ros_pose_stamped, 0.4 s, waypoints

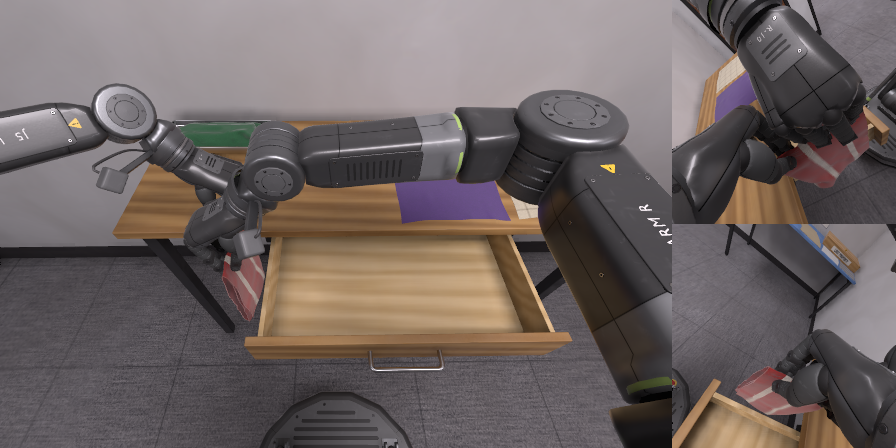R 332 178 953, -5 1 -100, -1 100 1, 1, tips 15 35 125, 22 51 126, 5 51 126, -13 48 122, -28 49 110. L 423 181 954, -5 0 -100, 0 100 0, 0, tips 16 -34 125, 22 -49 125, 5 -49 126, -13 -47 121, -28 -49 109. Base. Head 0 50. Camera 89 2 1377, 61 0 -79, 0 -100 0
right_pose: {position: {x: 0.3323, y: 0.1778, z: 0.9534}, orientation: {x: 0.003, y: -1.000, z: -0.006, w: 0.026}}
right_gripper: {position: 0.0007}
right_thumb: {thumb_x: 0.0152, thumb_y: 0.0352, thumb_z: 0.1248}
right_index: {index_x: 0.0221, index_y: 0.0510, index_z: 0.1259}
right_middle: {middle_x: 0.0052, middle_y: 0.0507, middle_z: 0.1261}
right_ring: {ring_x: -0.0125, ring_y: 0.0477, ring_z: 0.1222}
right_little: {little_x: -0.0279, little_y: 0.0489, little_z: 0.1096}
left_pose: {position: {x: 0.4230, y: 0.1813, z: 0.9538}, orientation: {x: 0.000, y: -1.000, z: 0.002, w: 0.026}}
left_gripper: {position: 0.0000}
left_thumb: {thumb_x: 0.0158, thumb_y: -0.0344, thumb_z: 0.1246}
left_index: {index_x: 0.0216, index_y: -0.0492, index_z: 0.1253}
left_middle: {middle_x: 0.0049, middle_y: -0.0489, middle_z: 0.1260}
left_ring: {ring_x: -0.0129, ring_y: -0.0468, ring_z: 0.1211}
left_little: {little_x: -0.0278, little_y: -0.0490, little_z: 0.1095}
base: {forward: 0.0000, left: 0.0000, turn_left: 0.000}
head: {pan: 0.000, tilt: 0.872}

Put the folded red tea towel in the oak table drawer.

right_pose: {position: {x: 0.3316, y: 0.1780, z: 0.9326}, orientation: {x: 0.003, y: -1.000, z: -0.006, w: 0.026}}
right_gripper: {position: 0.0000}
right_thumb: {thumb_x: 0.0192, thumb_y: 0.0692, thumb_z: 0.1098}
right_index: {index_x: 0.0185, index_y: 0.0318, index_z: 0.1165}
right_middle: {middle_x: 0.0050, middle_y: 0.0401, middle_z: 0.1204}
right_ring: {ring_x: -0.0123, ring_y: 0.0467, ring_z: 0.1218}
right_little: {little_x: -0.0278, little_y: 0.0497, little_z: 0.1095}
left_pose: {position: {x: 0.4227, y: 0.1814, z: 0.9329}, orientation: {x: 0.000, y: -1.000, z: 0.003, w: 0.025}}
left_thumb: {thumb_x: 0.0187, thumb_y: -0.0676, thumb_z: 0.1095}
left_index: {index_x: 0.0188, index_y: -0.0309, index_z: 0.1166}
left_middle: {middle_x: 0.0050, middle_y: -0.0390, middle_z: 0.1208}
left_ring: {ring_x: -0.0129, ring_y: -0.0470, ring_z: 0.1212}
